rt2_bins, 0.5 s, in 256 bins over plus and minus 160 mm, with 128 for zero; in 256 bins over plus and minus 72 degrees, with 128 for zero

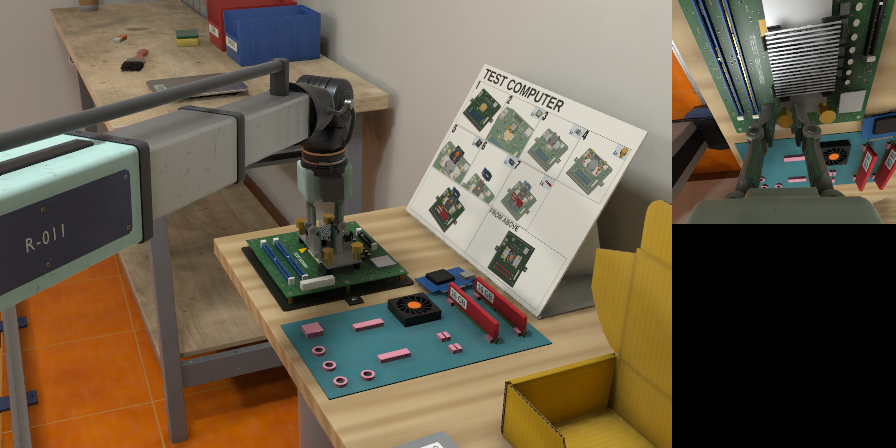R 624 530 64, 1 0 -100, 100 -9 1, 20. Base. Camera 205 -542 628, 34 84 -42, 93 -38 -1

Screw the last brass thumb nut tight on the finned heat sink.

0 133 143 128 128 128 128 205 128 128 128
